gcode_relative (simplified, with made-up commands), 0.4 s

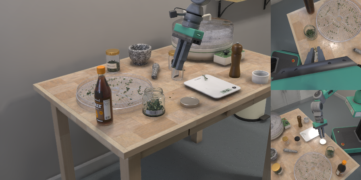R 538 404 150, -14 33 -93, 92 39 0, 14. Camera -655 699 623, 90 -11 -42, -13 -99 -3

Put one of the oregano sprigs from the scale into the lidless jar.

G91 G1 X-43.7 Y77.5 Z-2.1 A7.9 B2.9 C-1.9 S13.1
